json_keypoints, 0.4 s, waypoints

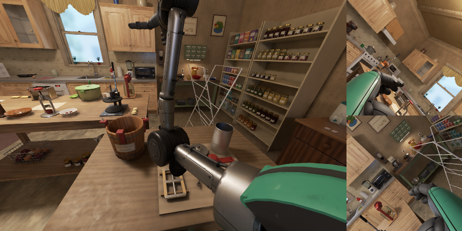R 553 -304 1451, 93 32 -19, 32 -95 -4, 96, tips 15 -27 114, 21 120 115, 4 121 116, -13 121 113, -28 117 92. L 533 249 1243, 83 -55 8, -51 -82 -25, 96, tips 15 12 123, 21 -106 124, 4 -106 125, -13 -107 122, -28 -104 102. Base. Head -36 23. Camera 98 -83 1372, 72 -54 -45, -59 -81 3
{"right": {"points": [442.0, -342.0, 1473.6, 534.9, -248.6, 1453.3, 571.8, -358.5, 1448.4], "thumb": [14.9, -27.3, 114.0], "index": [21.0, 119.6, 115.2], "middle": [3.9, 120.5, 116.2], "ring": [-12.6, 120.9, 113.2], "little": [-28.4, 117.2, 92.1]}, "left": {"points": [432.9, 314.9, 1233.3, 503.0, 201.6, 1228.6, 562.6, 296.6, 1258.1], "thumb": [15.1, 12.0, 123.1], "index": [21.1, -105.7, 124.2], "middle": [4.0, -106.2, 125.3], "ring": [-12.5, -106.8, 121.6], "little": [-28.1, -104.4, 102.2]}, "base": [0.0, 0.0, 0.000], "head": [-0.632, 0.393]}

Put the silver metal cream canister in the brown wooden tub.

{"right": {"points": [442.1, -386.8, 1509.5, 519.2, -289.1, 1461.8, 558.8, -397.0, 1445.9], "thumb": [14.9, -23.3, 116.4], "index": [21.0, 117.1, 116.7], "middle": [3.8, 119.0, 116.8], "ring": [-12.6, 121.2, 113.0], "little": [-28.3, 117.1, 92.2]}, "left": {"points": [433.1, 314.7, 1232.8, 503.2, 201.4, 1228.0, 562.8, 296.5, 1257.4]}, "base": [0.2, 0.0, 0.000]}
